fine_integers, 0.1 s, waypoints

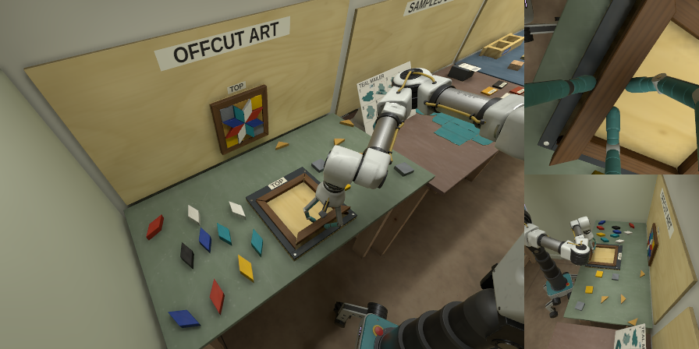R 435 -138 67, 7 -6 -100, 86 -50 9, 32, tips 0 -25 199, 18 12 198, -18 12 199. Base. Camera 379 345 788, 34 -60 -73, -89 -45 -5
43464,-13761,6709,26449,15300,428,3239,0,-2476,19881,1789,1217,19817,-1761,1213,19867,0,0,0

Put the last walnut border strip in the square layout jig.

43386,-13828,5724,26409,15374,472,1758,0,-2092,19807,1633,972,19762,-1732,1000,19834,-40,-55,-1
